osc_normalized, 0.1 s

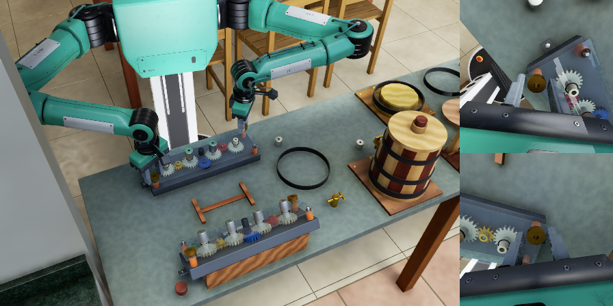R 534 -119 78, 0 0 -100, 62 -79 0, 38. L 381 194 78, 0 0 -100, 86 -50 -1, 38. Base. Camera 1423 -75 1092, -67 14 -73, 21 98 -1

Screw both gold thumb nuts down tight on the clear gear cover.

[0.000, 0.000, 0.000, 0.000, 0.000, 0.000, 0.31, 0.000, 0.000, 0.000, 0.000, 0.000, 0.000, 0.31, 0.000, 0.000, 0.000]
